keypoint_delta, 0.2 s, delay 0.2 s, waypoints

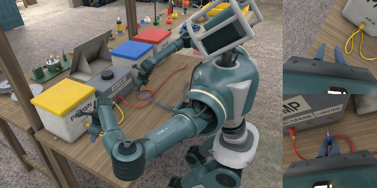R -78 760 1112, -35 91 23, 54 -1 84, 14. L -255 687 647, -36 93 10, 25 -1 97, 30. Base. Camera 816, -4 58 81, 100 7 0

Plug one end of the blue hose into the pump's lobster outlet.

R500500507507500511493500488 L500500500 B500500500
